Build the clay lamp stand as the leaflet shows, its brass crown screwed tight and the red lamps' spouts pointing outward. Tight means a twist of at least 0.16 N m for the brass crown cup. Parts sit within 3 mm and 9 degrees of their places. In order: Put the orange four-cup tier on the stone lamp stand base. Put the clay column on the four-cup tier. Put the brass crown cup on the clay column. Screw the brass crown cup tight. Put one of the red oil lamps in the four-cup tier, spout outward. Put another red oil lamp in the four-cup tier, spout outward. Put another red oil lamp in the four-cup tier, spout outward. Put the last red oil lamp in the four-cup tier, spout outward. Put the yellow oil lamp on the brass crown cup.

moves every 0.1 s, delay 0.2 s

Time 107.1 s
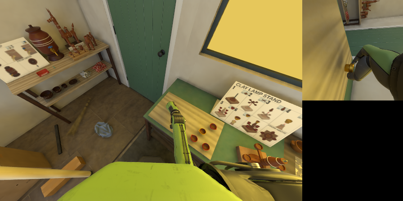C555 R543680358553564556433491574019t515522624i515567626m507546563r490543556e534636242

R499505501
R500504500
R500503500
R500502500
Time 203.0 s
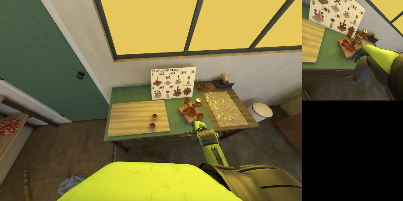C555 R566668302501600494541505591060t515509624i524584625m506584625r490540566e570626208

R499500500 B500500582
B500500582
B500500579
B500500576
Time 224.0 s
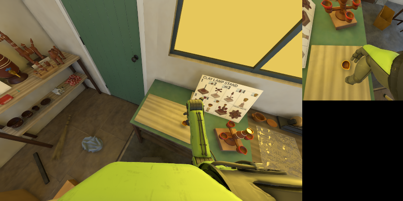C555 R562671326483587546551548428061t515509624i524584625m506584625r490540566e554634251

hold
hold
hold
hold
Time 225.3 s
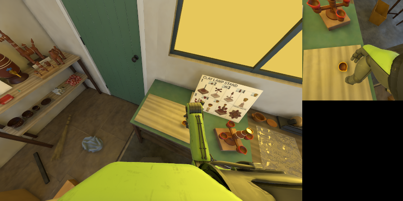C555 R562674322490588547539547421061t515509624i524584625m506584625r490540566e552635249

R505527513480514500500
R503518507483511500500
R501510503486509500500
R500508500491506500500
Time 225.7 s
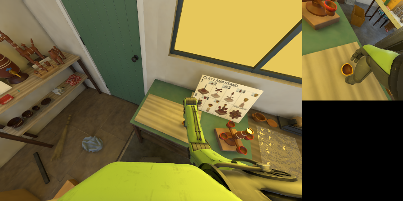C555 R565688326498597524517524404061t515509624i524584625m506584625r490540566e551629268

R500508500495502500500
R500509500498501501500
R499507500
R499506500500500500500
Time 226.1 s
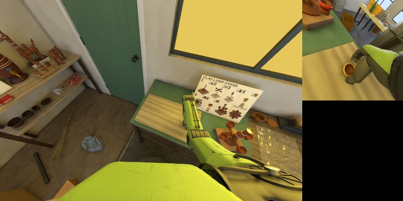C555 R565693327500600509508509401061t515509624i524584625m506584625r490540566e551624279

R500505500
R500503500
R500502500
hold
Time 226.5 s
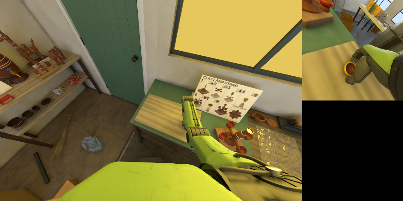C555 R565695327499600509508509401061t515509624i524584625m506584625r490540566e550623281

hold
Rt500502500i500498500m500498500
Rt500506500i500495500m500495500
Rm500495500
Rt500505500i500495500m500495500
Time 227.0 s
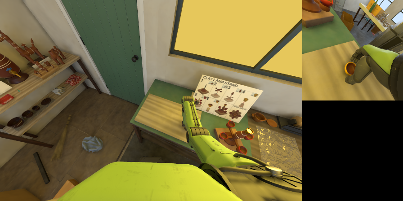C555 R565696327499600509508509401059t515510624i524583625m506583625r490540566e550623281

Rt500504500i500495500m500495500
Rt500504500i500495500m500495500
Rt500504500i500495500m500495500
Rt500504500i500495500m500495500
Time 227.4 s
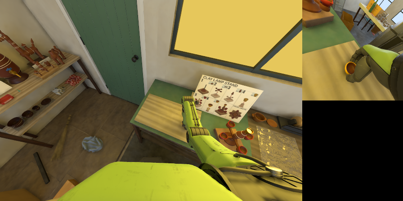C555 R565696327499600509508509401046t515516624i524577625m506577625r490540566e550623281

Rt500504500i500495500m500495500
Rt500499500i499500500m500495500
Rt500503500i499499500m500499500
Rt500508499i499497499m500498499r500500499
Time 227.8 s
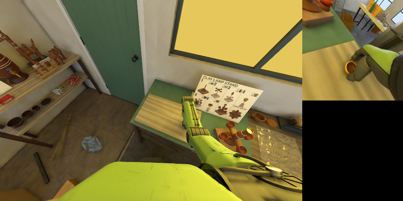C555 R565696327499600509508509401039t515518624i524572626m506572626r490540566e550623281

Rt501511498i500495499m500497498r500500497
R500496500t501508498i500496499
R500491500t501509499i500495500m500495499r500500497
R500488499502499500500i499495499m500495499r500500497
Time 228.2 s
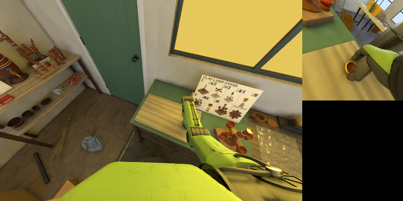C555 R565696327499600509508509401037t515520624i524572625m506571625r490540564e550623281

R500488498506497499500
R501486497512494499500i499495499r500500497
R503482495516489500500t500510498
R508477499516483500500r500501497
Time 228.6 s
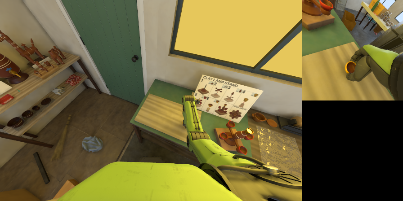C555 R565691327500599515511515402037t515519624i524571625m506571625r490540560e551625277

R515472507514477501500t501512498i499494499m500494498
R519470515510473500500r500501498
R521470518507471499500r500501499
R522471518504471498500
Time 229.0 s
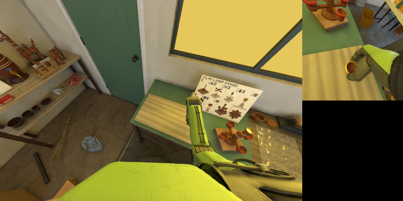C555 R569680329492593535537535414036t515520624i524571625m506571625r490541557e554631263

R522470516503471497500r500501499
R522470515502471496500
R522470515500471495500
R523469514499471494500
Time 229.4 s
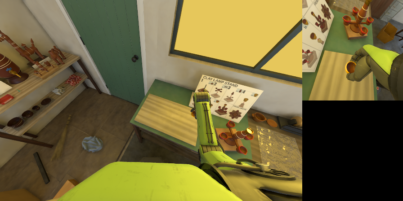C555 R578668336480592534570538439036t515520624i523571625m506571625r490543556e562629263

R524469513498471493500
R524468512497471492500
R524468511496472491500
R525467509495473490500
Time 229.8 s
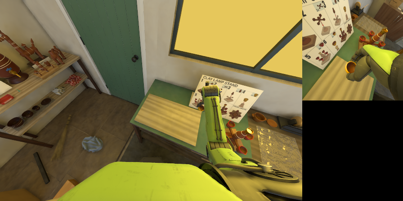C555 R588655341477595523592529473036t515520624i523571625m506571625r490543556e570625265

R525467508494473490500
R523469506494476490500
R520474504494481491500
R515481502495486493500
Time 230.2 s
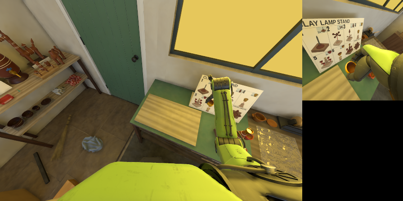C555 R598641344484599507598515510036t515520624i523571625m506571625r490543556e578619269

R511486502497490495500
R506492501498495497500
R502497500499498499500
hold
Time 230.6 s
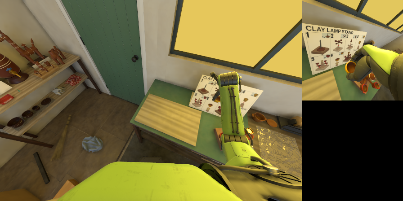C555 R605634345492600498596508528036t515520624i523571625m506571625r490543556e583615271

hold
hold
B500500494
B500500481
B500500463
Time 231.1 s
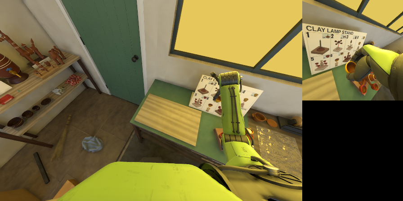C555 R605634345493600498595508529036t515520624i523571625m506571625r490543556e583615271

R501499498 B500500447
R502499498 B500500437
B500500432
B500500432
